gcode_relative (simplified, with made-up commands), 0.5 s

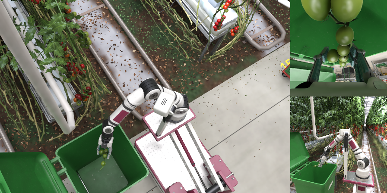R 319 584 906, -35 37 -86, -73 -69 1, 57. Camera -24 703 2789, 26 -28 -92, -54 -83 10

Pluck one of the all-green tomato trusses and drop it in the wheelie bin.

G91 G1 X-35.4 Y31.0 Z-100.6 A-1.9 B-1.4 C0.6 S50.3
